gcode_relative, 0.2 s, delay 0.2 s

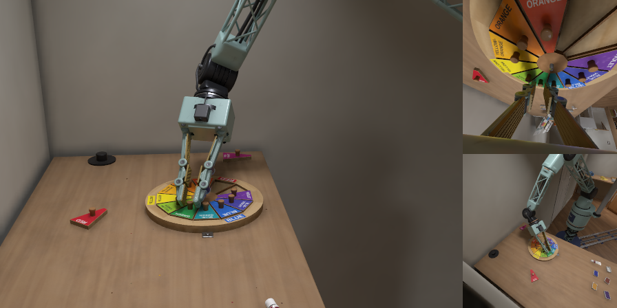R 699 458 55, -31 68 -66, -91 -41 -1, 23. Base. Camera -56 1311 577, 56 -75 -35, -80 -60 0

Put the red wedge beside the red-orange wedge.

G91 G1 X17.4 Y14.5 Z15.6 A0.5 B0.4 C0.5 S34.0
